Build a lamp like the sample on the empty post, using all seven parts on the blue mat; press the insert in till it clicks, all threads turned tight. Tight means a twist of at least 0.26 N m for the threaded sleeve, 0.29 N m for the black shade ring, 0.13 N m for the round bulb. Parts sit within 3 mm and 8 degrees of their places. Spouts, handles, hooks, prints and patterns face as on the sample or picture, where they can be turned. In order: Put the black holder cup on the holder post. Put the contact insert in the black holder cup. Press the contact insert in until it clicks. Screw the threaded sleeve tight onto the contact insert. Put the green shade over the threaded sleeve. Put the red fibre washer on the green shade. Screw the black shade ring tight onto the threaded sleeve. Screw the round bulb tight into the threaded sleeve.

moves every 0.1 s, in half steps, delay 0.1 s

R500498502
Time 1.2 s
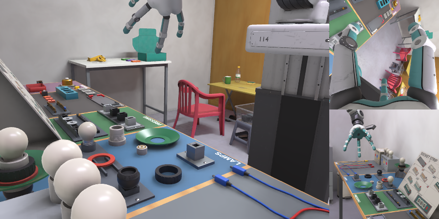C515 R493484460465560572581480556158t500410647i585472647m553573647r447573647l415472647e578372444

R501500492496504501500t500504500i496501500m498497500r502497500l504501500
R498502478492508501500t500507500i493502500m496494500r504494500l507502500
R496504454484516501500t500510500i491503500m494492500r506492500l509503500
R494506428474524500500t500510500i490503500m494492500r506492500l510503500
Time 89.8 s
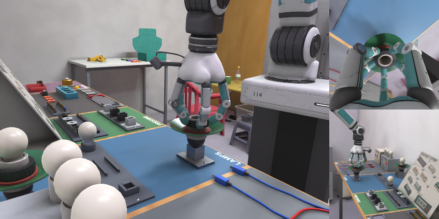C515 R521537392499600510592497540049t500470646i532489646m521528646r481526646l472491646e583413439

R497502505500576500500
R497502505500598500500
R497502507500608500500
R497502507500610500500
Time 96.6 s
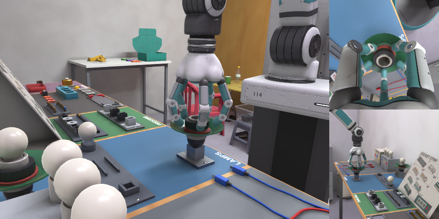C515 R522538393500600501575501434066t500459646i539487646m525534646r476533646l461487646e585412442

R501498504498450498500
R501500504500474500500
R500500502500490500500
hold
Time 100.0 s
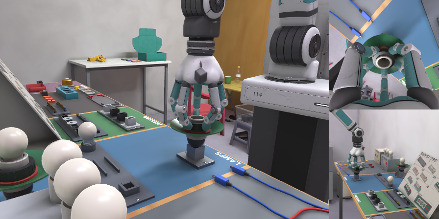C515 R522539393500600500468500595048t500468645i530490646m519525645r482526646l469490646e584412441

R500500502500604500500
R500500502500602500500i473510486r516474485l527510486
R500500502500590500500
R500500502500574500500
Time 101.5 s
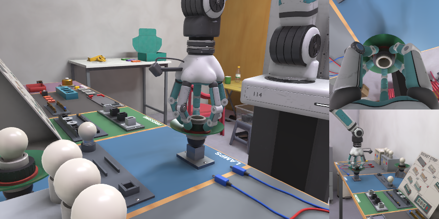C515 R522539393500600500565500576052t500466646i532489646m520527646r481528647l467489646e584412441

R500496502500478500500t500494500i506498500m504505500r496505500l495498500
R500496502500454500500t500493501i507498500m504506500r495505500l495498500
R500498502500428500500t500496501r496504500
R500498502500406500500m501502501
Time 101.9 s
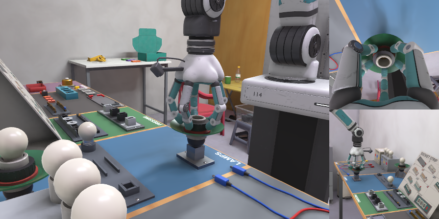C515 R522539393500600500545500589064t500460646i537488646m523532646r477532646l463487646e584412442

R500498502498398500500i501500500
R500498502498396500500
R500500502500396500500
R500500502500396500500
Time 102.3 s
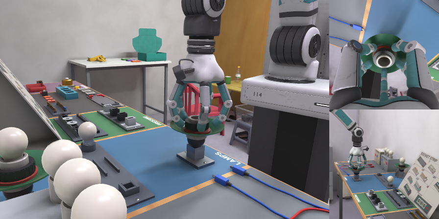C515 R522539393500600500472500596066t500459646i539487646m524533647r476533646l461487646e584412442

R500498502500396500500
R498498502500394500500
R500498502500394500500
R500500502500396500500
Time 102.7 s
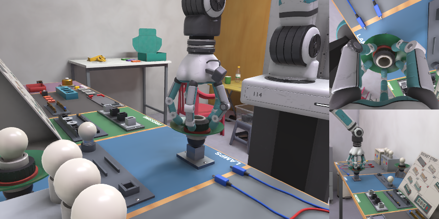C515 R522539393500600500413500549066t500459646i539487646m524533647r476533646l461487646e584412442

R500498502500396500500
R500498502500396500500
R500498502500396500500
R500500502500394500500
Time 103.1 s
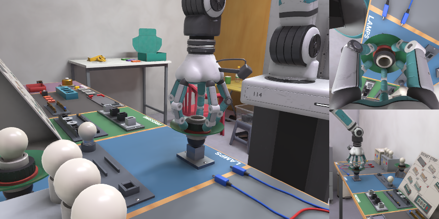C515 R522539393500600500403500474066t500459646i539487646m524533647r476533646l461487646e584412442

R500500502500394500500
R500498502500396500500
R500498502500396500500
R500498502500396500500
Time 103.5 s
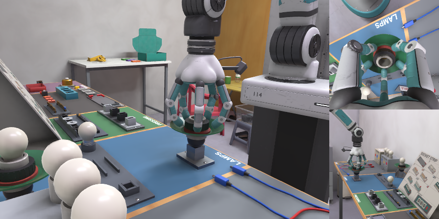C515 R522539393500600500449500414066t500459646i539487646m524533647r476533646l461487646e584412442

R500498502500396500500
R500498502500394500500
R500500502500394500500
R500500502500396500500
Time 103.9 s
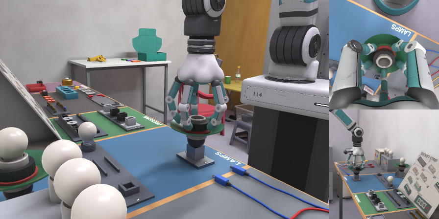C515 R522539393500600500524500403066t500459646i539487646m524533647r476533646l461487646e584412442

R500498502500398500500
R500498502500408500500
R500498502500424500500
R500498502500452500500
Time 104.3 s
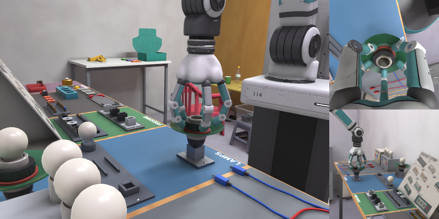C515 R522539393500600500581500442066t500459646i539487646m524533647r476533646l461487646e584412442

hold
hold
R500500502m499499500
R500502502t500504501i497501501m497496500r502497501l503501501
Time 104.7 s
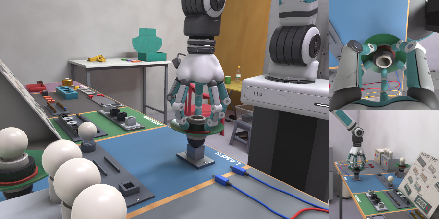C515 R522539393500600500589500454066t500459646i539487646m524533647r476533646l461487646e584412442

Ri496501501m497495500
Rt500505500i496501500m497495499r502496500l504502500
R500500502t500506500i495502500m497495500r503495500l505502500
R500500502500504500500t500506500i494502500m497496500r503495500l505502500
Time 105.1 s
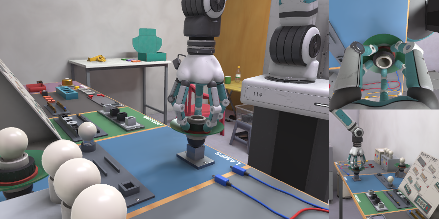C515 R522539393500600500589500454054t500466647i534489647m520527647r479529647l466489647e584412441

R500500502500524500500t500505500m499499500r503496500l505502500
R500500502500550500500t500500499i495502500m500501500r504496500l505502500
R500500502500576500500t500506498i495502498m496495498r504495498l506502498
R500502502500594500500t500514495i484505493m488484493r510485493l517505493
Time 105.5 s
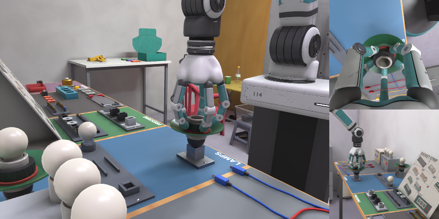C515 R522539393500600500568500427052t500466647i532490647m520527647r480528647l468490647e584412441

R500502502500602500500t500522491i473508486m482476486r516477486l526508486
R500500502500604500500t500523489i470509484m481474483r518474484l529509484
R500500502500606500500i471509484r518475484
R500500502500606500500
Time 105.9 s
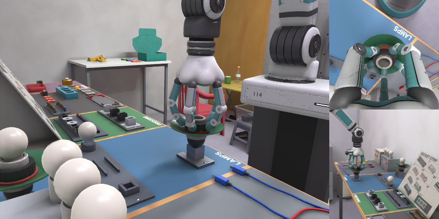C515 R522539393500600500499500400048t500468647i530491646m519526646r481526646l469490646e584412441

R500500502500606500500
R500500502500604500500
R498500502500604500500
R498500502500604500500
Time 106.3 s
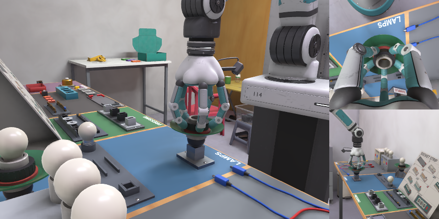C515 R522540393500600500429500429048t500468647i531491646m519526646r481526646l469490646e584412441

R500500502500606502500
R501500504500606502500
R499500504500604500500
R499500504500604500500
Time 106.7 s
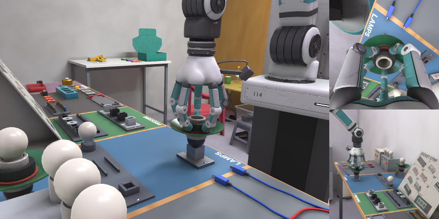C515 R522540393500600500400500499048t500468647i531491646m519526646r481526646l469491646e584412441

R501500504500606500500
R501500504500606500500
R501500504500604500500
R501500504500604500500
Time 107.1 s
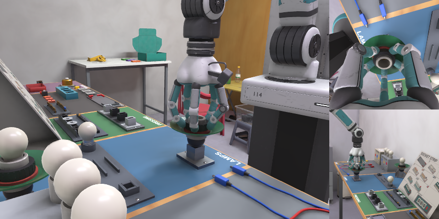C515 R522540393500600500428500569048t500468647i531491646m519526646r481526646l469490646e584412441

R501500504500604500500
R501500504500606500500
R501500504502606500500
R501500504502604500500
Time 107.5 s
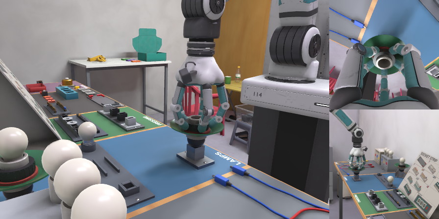C515 R522540393500600500497500600048t500468647i531491646m519526646r481526646l469490646e584412441

R501502504500602500500
R501502504500592500500
R501500504500574500500
R500500502500544500500
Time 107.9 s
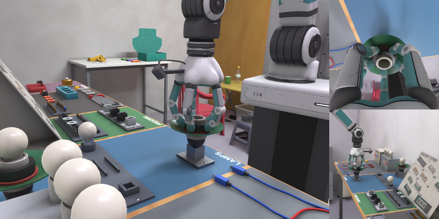C515 R522540393500600500559500581048t500468647i530491646m519526646r481526646l469490646e584412441

hold
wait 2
Rt500513495i483505493m489485493r510485493l517505493
Rt500501500i498500500m499498500r501498500l502501500
R501498504t500499500i501500500m501500500r500501500l499500500
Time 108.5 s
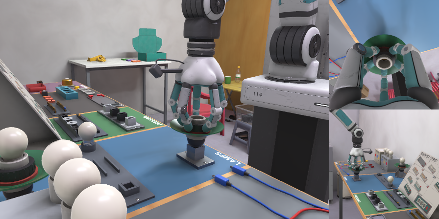C515 R522540393500600500565500576049t500468647i531490647m519526647r481527647l469490647e584412441

R501496504
Rt500500499i500500499m500500499r500500499l500500499
R500496502500496498500t500500499i500500499m500501499r500500499l500500499
R500496502500476500500t500496500i503499500m502503500r498503500l496499500
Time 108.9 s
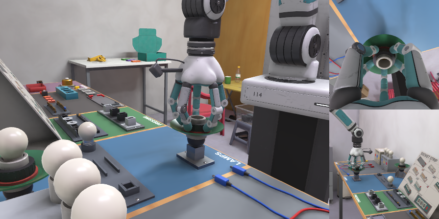C515 R522540393500600500564500577053t500466647i533490647m521528647r480528647l467490646e584412441

R500496500500452500500t500492500i507497500m504507500r495506500l492497500
R500498500500424500500t500493500m504505500l494498500
R500498502500406500500t500497500i504498500m502503500r498503500l497499500
R500498502500398500500
